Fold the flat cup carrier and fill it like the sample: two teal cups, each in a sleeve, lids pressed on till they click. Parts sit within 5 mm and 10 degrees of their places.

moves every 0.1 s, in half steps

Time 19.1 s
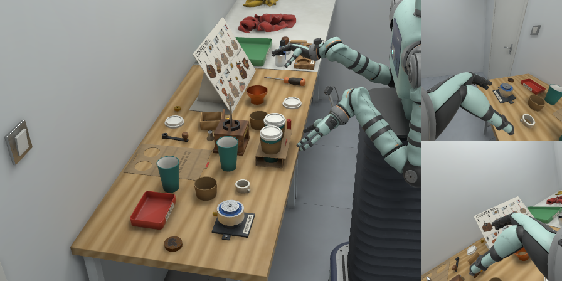C532 R550722740412537469462487592081t513490603i518589604m503590605e661747736 L555737623424562521531504595081t513510603i518411604m503411605e635747585

R502498499 L502498499
B502503497
R500496500 B506512489
B512523479
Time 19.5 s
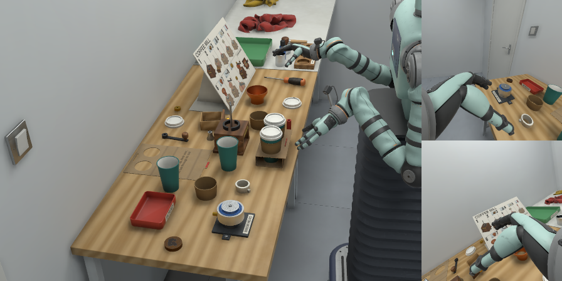C532 R551722741411536471465487593081t513490603i518589604m503590605e661747734 L553736624425562523533505594081t513510603i518411604m503411605e632747583

B518534470
B523543462
B526549455
B529553451
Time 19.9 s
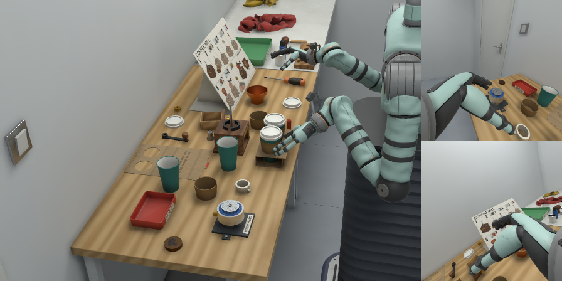C532 R546722733409537482476487596081t513490603i518589604m503590605e656747716 L535737617428562532544504590081t513510603i518411604m503411605e611747569

B530554450
B529553452
B527549455
B523543461
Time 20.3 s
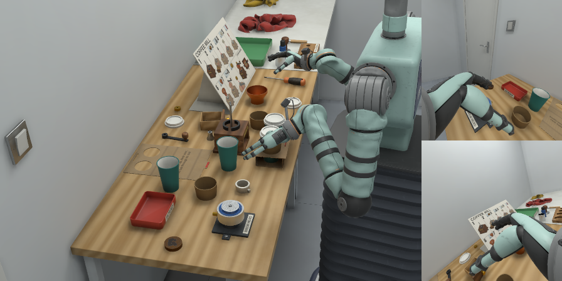C532 R542722728407537494489487598081t513490603i518589604m503590605e648747694 L516737614433562541555504583081t513510603i518411604m503411605e582747556

B518535468
R506498504 B512524478
B507513488
hold
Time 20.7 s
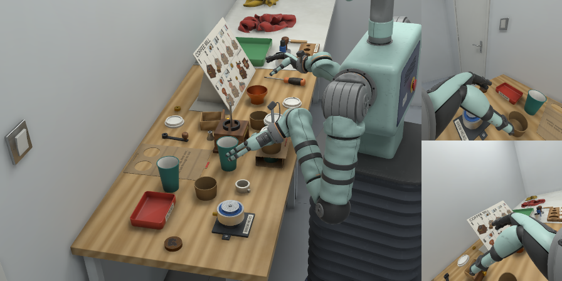C532 R539722726407537501496487599081t513490603i518589604m503590605e644747684 L504737614437562546561504579081t513510603i518411604m503411605e567747551

hold
hold
hold
hold
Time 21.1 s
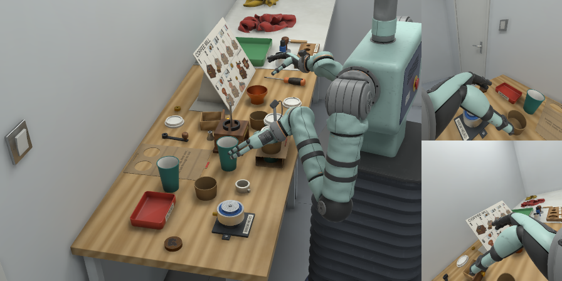C532 R541722727407536501496487599081t513490603i518589604m503590605e643747684 L506737615436562546561505579081t513510603i518411604m503411605e567747551

R488500488501498497500
R482504482501494493500
R473510466503488488500
R462518447505482482500
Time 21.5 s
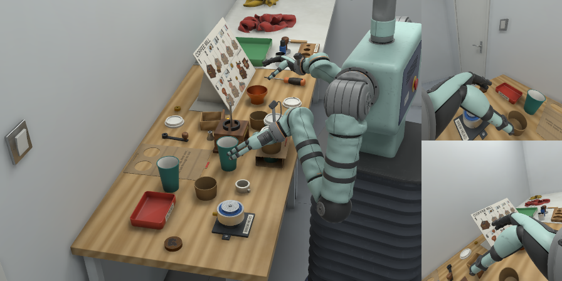C532 R535725720410543496488486598081t513490603i518589604m503590605e640747685 L505737614436562546561504579081t513510603i518411604m503411605e567747551

R453520434506478480500e465500515
R446524428505476478500e458500518
R445524427506476475500e450498511
R446524428506476475500e445496511
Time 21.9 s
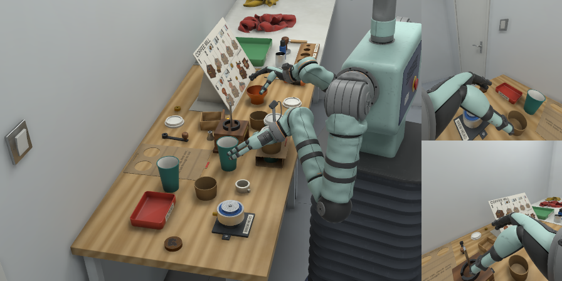C532 R525730707419557485472485595081t513490603i518589604m503590605e631747687 L505737614436562546561504579081t513510603i518411604m503411605e567747551

R446528428504474476500e445492524
R447532432504474476500e443488529
R447534435506476475500e440486522
R447538432506476475500e438480528
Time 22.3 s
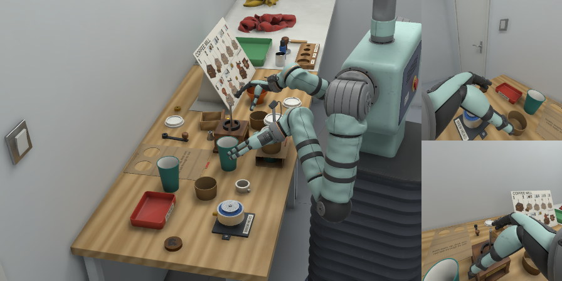C532 R511740689437573473450489586081t513490603i518589604m503590605e618745691 L505737614436562546561504579081t513510603i518411604m503411605e567747551

R447540432504476476500e437480521
R448538434505476478500e432474519
R451536435505476478500e431470518
R454534442503478479500e432466515
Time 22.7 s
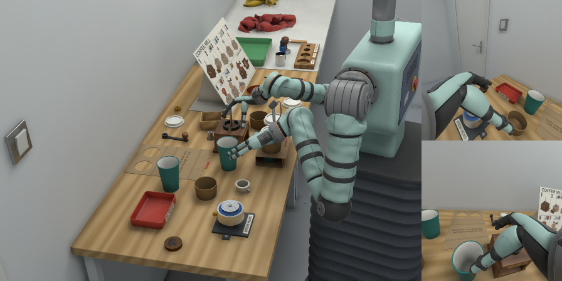C532 R500750675457584467434496575081t513490603i518589604m503590605e603739696 L505737614436562546561504579081t513510603i518411604m503411605e567747551

R466526456501484484500e444468518
R480514472502490490500e463478511
R492504488500494496500
R500498496
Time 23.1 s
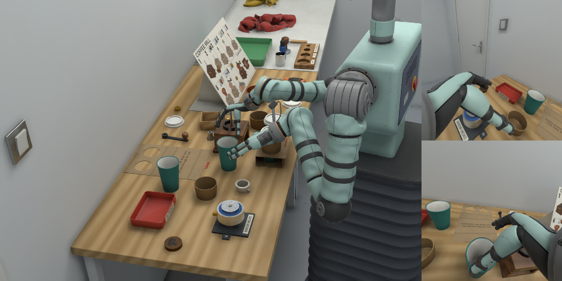C532 R496753669465587465429500571081t513490603i518589604m503590605e594734698 L505737614436562546561504579081t513510603i518411604m503411605e567747551

hold
hold
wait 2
R503496501
hold
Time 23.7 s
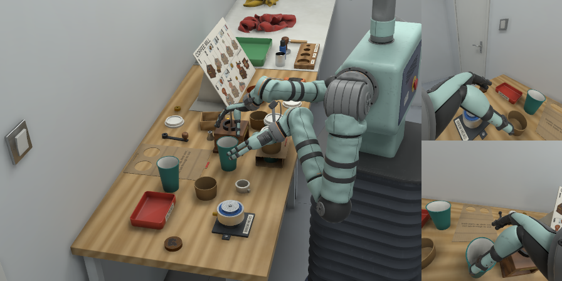C532 R496753669465587465429500571081t513490603i518589604m503590605e595734698 L505737614436562546561504579081t513510603i518411604m503411605e567747551

hold
hold
R504510500
R504526500
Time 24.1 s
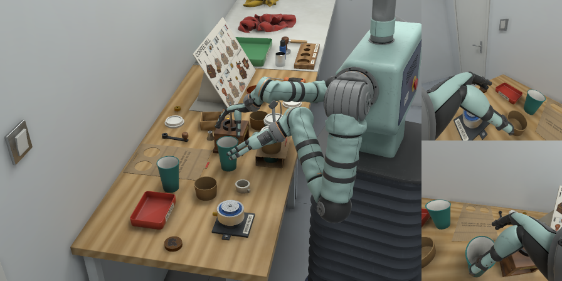C532 R497755669465587465429500571081t513490603i518589604m503590605e595735698 L505737614436562546561504579081t513510603i518411604m503411605e567747551

R502540499
R500546496
R500538496
R501524497
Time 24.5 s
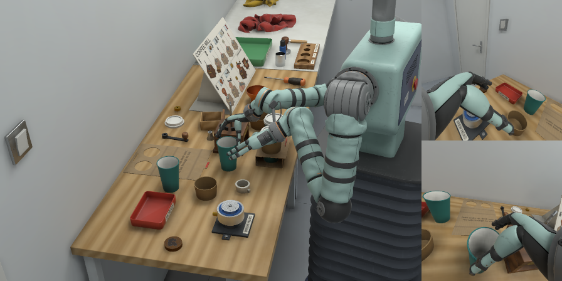C532 R497764669465587465429500571081t513490603i518589604m503590605e597736697 L505737614436562546561504579081t513510603i518411604m503411605e567747551

R500512500
hold
R502496499
hold
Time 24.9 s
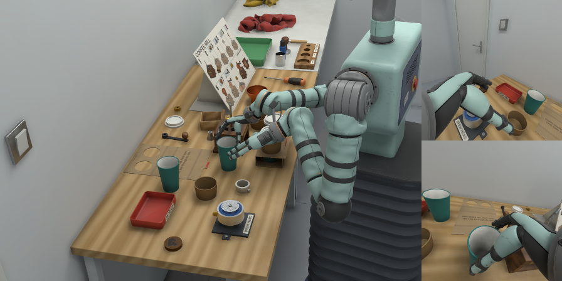C532 R496765669465587465429500571081t513490603i518589604m503590605e597736697 L505737614436562546561504579081t513510603i518411604m503411605e567747551

Rt500502501i500498501m500497500
Rt500505501i500495501m500495500
Rm500495500
Rt500506500i500495500m500495500
Rt500505500i500495500m500495500
Rt500503500i500499500m500499500
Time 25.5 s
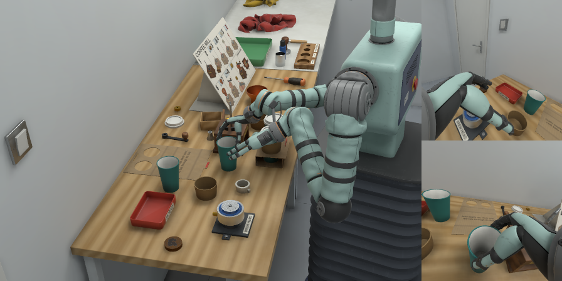C532 R496765669465587465429500571074t513496604i518582605m503583605e597736697 L505737614436562546561504579081t513510603i518411604m503411605e567747551

Rt500507501i500495501m500497500
Rt500511501i500493501m500496500
R502496499t500512501i500492501
R502486499i500492501m500496500
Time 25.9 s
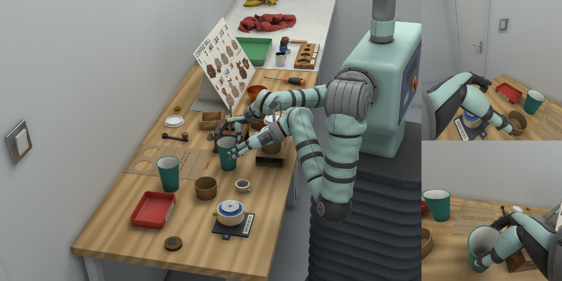C532 R496765669465587465429500571068t513500605i518580606m503580605e597736697 L505737614436562546561504579081t513510603i518411604m503411605e567747551

R504472503
R511452508500504500500t501509500i500493500e499496507
R519434516500510500500t501507500i500495500m500498500e503500505
R529420524500514500500t501506500i499496500e507504497
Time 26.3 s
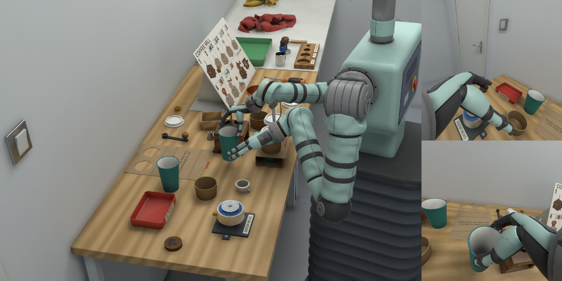C532 R499754672463587466433500574066t513501604i518579605m504580605e597736697 L505737614436562546561504579081t513510603i518411604m503411605e567747551

R537416531500518500500t501504500i499497500m500499500e507502501
R540424543502520499500t500502500i500498500e508500507
R541440553502520499500i500499500m500500501e513506505
R542462569500520500500t500501500e524508508
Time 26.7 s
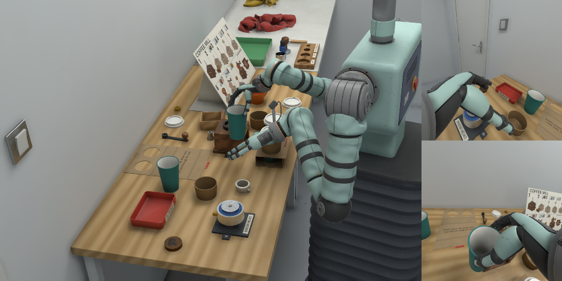C532 R508739682459587472444500583067t513500604i518580605m503580606e599737698 L505737614436562546561504579081t513510603i518411604m503411605e567747551

R543482581500520500500e535508518
R544492588500522500500m500500499e543506524
R543496590502522499500t500501500e543502526
R540496592502520499500t500501501i500499501e538498528
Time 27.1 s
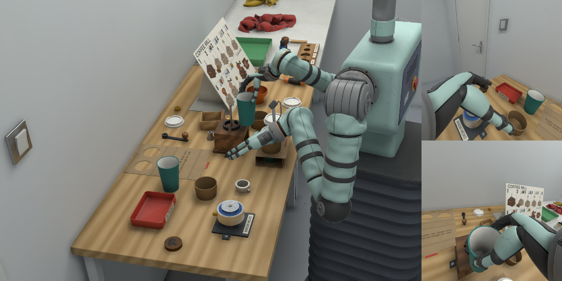C532 R516738699455587478456500590068t513499604i518580605m503580605e608738703 L505737614436562546561504579081t513510603i518411604m503411605e567747551

R532498594500520500500e532496529
R521498594500522500500i500499500e523492529
R514496598502522499500t500503500i500498500e515486531
R509496598502520499500t500507500i500496500m500498500e510482531
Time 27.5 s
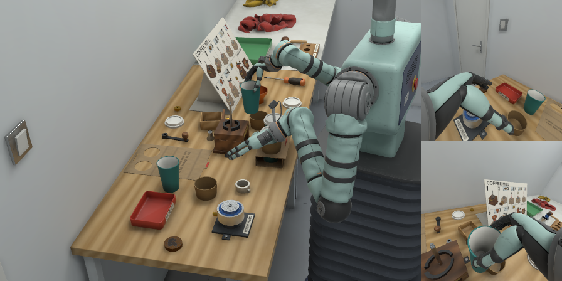C532 R521738724452587486473501596068t513499605i518580605m503581605e614736710 L505737614436562546561504579081t513510603i518411604m503411605e567747551

R506500597503520501500t500512501i500493501m500496501e508482530
R502510592503520501500t500509501i500494501m500497501e504484527
R497524586500520500500t500507500m500497500e499486521
R489542579500522500500t500504500i500496500e494486514
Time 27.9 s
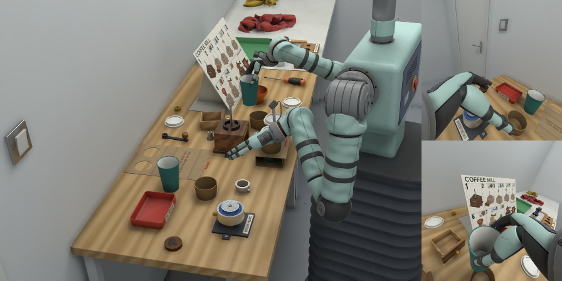C532 R520742745451587493488501599066t513501605i518579606m503580605e614732716 L505737614436562546561504579081t513510603i518411604m503411605e567747551

R485554571503522501500
R483558566503520501500t500503500i500497500m500499500
R482558560500518500500i500498500
R487542542500514500500t500503500i500499500
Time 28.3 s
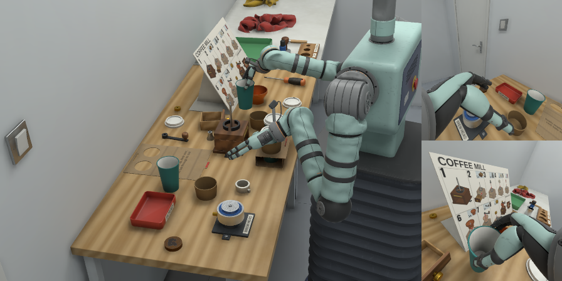C532 R517755760451587501502501600067t513500604i518579605m504579605e610729717 L505737614436562546561504579081t513510603i518411604m503411605e567747551

R492526524503508501500t500502500m499500500
R496512511503504501500
Rm501500500
Rm501500500
hold
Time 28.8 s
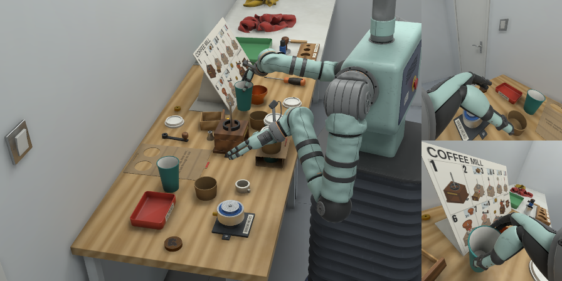C532 R516758762450587503505500600068t513499604i518579605m504580605e608729717 L505737614436562546561504579081t513510603i518411604m503411605e567747551

hold
Rt501502501
R500496496
hold
Rt500502500
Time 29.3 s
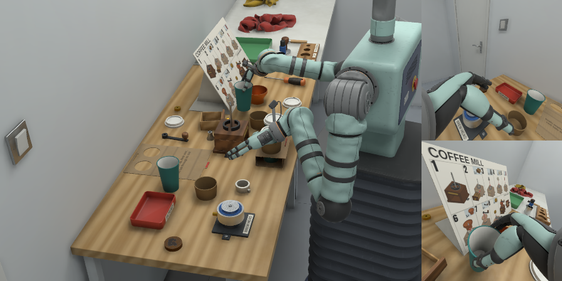C532 R516758762450587503505500600068t513499604i518580605m504580605e608729717 L505737614436562546561504579081t513510603i518411604m503411605e567747551

hold
hold
R501506497
R501516497
R502524499
